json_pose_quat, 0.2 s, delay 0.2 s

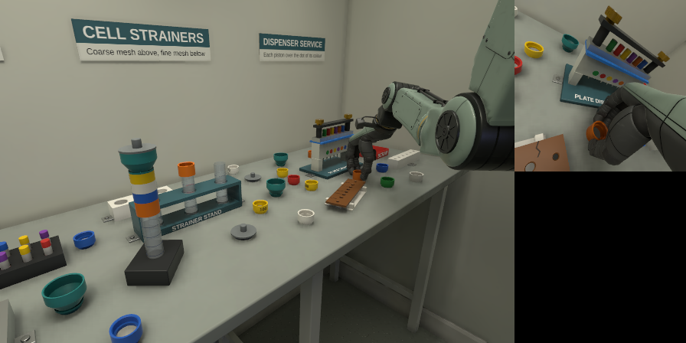R 374 -503 23, 0 0 -100, 68 -74 0, 30, tips 20 32 148, 30 81 150, 8 81 149, -14 48 77. Base. Camera 186 356 320, 52 -79 -33, -84 -54 -3
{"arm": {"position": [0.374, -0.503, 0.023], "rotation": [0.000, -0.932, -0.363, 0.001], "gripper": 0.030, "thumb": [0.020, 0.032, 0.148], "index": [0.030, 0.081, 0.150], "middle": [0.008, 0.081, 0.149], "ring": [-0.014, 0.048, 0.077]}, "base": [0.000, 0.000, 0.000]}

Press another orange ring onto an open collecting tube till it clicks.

{"arm": {"position": [0.375, -0.502, 0.034], "gripper": 0.014, "thumb": [0.022, 0.060, 0.139], "index": [0.029, 0.067, 0.146], "middle": [0.007, 0.069, 0.145], "ring": [-0.014, 0.049, 0.075]}}
